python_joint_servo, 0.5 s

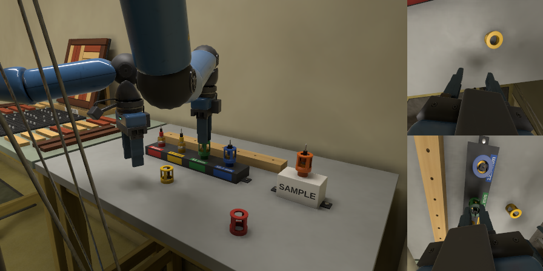R joints -26 13 88 0 -101 97, 469 -26 946, 0 0 -100, -95 -32 0, 21. L joints -41 -17 116 0 -99 21, 269 51 927, 0 0 -100, -35 -94 0, 54. Torso joints 829. Base. Camera -167 -515 1203, 76 58 -30, 61 -79 0
right.servo_j([-0.453, 0.219, 1.536, 0.000, -1.758, 1.696])
right.gripper.move(0.021)
left.servo_j([-0.715, -0.292, 2.025, -0.001, -1.732, 0.361])
left.gripper.move(0.054)
torso.move(0.829)
base.move(0.000, 0.000, 0.000)

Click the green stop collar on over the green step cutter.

right.servo_j([-0.453, 0.219, 1.549, -0.001, -1.770, 1.696])
right.gripper.move(0.048)
left.servo_j([-0.713, -0.290, 2.024, 0.000, -1.732, 0.359])
